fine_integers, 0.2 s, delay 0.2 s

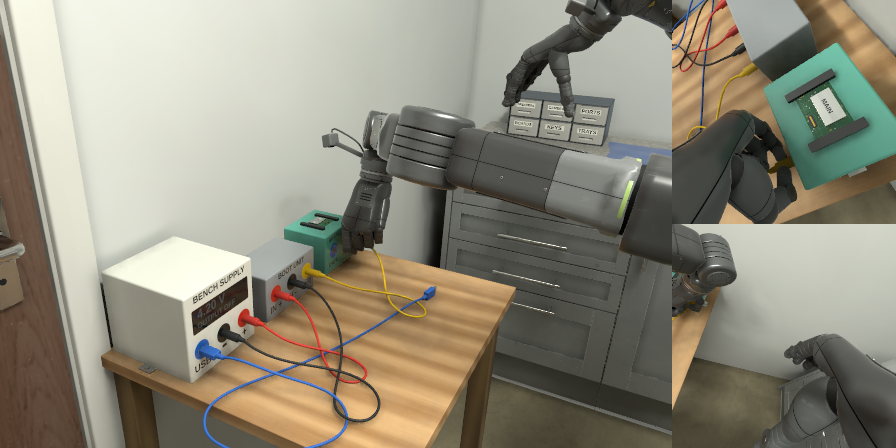R 433 -58 303, 0 0 -100, 100 0 0, 96, tips 15 -12 123, 21 106 124, 4 106 125, -13 107 122, -28 104 102. L 623 178 33, 21 -28 -94, 38 -86 35, 0, tips 17 -36 105, 19 -56 108, 7 -45 63, -10 -43 56, -22 -41 51. Base. Camera -91 867 501, 69 -61 -39, -66 -75 1
43268,-5775,30339,-22213,-22203,43,9600,1497,-1202,12307,2111,10564,12424,396,10632,12533,-1253,10667,12163,-2814,10435,10223,62286,17817,3297,27402,6025,2120,0,1698,-3647,10524,1874,-5606,10755,671,-4486,6274,-1043,-4274,5579,-2178,-4140,5105,0,0,0

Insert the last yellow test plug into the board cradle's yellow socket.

43297,-5761,30324,-22214,-22210,64,9600,1492,-1200,12307,2112,10562,12425,393,10631,12533,-1256,10666,12164,-2816,10434,10224,63496,18038,3411,27401,6008,2153,0,2288,-6263,8717,2563,-3007,8552,673,-4436,6298,-1066,-4303,5537,-2113,-4093,5160,6,0,0
